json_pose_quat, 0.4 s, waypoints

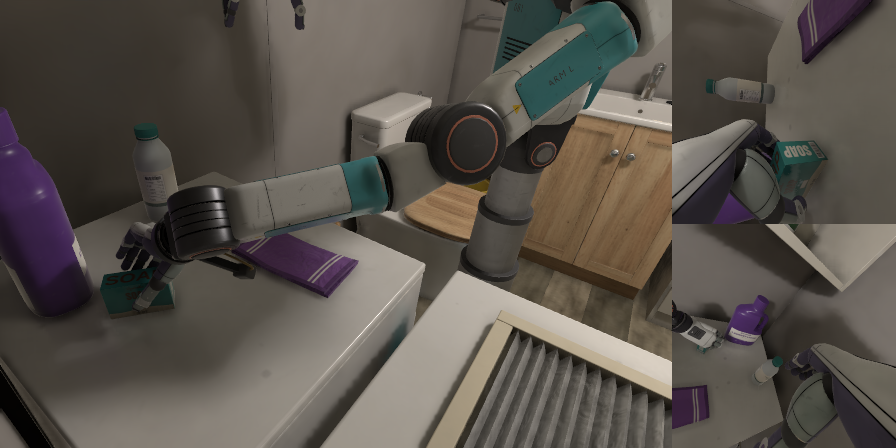R 535 -4 1225, 0 0 -100, 100 0 0, 93, tips 15 -10 122, 21 103 119, 4 105 123, -13 105 119, -28 101 98. L 735 248 893, 61 10 -79, -16 99 0, 58, tips 15 -11 122, 21 -84 123, 4 -84 123, -12 -84 120, -27 -85 105. Camera 529 737 1309, -14 -82 -55, -99 15 4
{"right": {"position": [0.535, -0.004, 1.225], "rotation": [0.000, 0.707, 0.707, 0.000], "gripper": 0.093, "thumb": [0.015, -0.010, 0.122], "index": [0.021, 0.103, 0.119], "middle": [0.004, 0.105, 0.123], "ring": [-0.013, 0.105, 0.119], "little": [-0.028, 0.101, 0.098]}, "left": {"position": [0.735, 0.248, 0.893], "rotation": [0.325, -0.074, 0.942, 0.028], "gripper": 0.058, "thumb": [0.015, -0.011, 0.122], "index": [0.021, -0.084, 0.123], "middle": [0.004, -0.084, 0.123], "ring": [-0.012, -0.084, 0.120], "little": [-0.027, -0.085, 0.105]}}

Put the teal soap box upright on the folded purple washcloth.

{"right": {"position": [0.535, -0.004, 1.224]}, "left": {"position": [0.734, 0.248, 0.892], "gripper": 0.054, "thumb": [0.015, -0.014, 0.122], "index": [0.021, -0.081, 0.123], "middle": [0.004, -0.080, 0.123], "ring": [-0.012, -0.081, 0.120], "little": [-0.027, -0.083, 0.106]}}
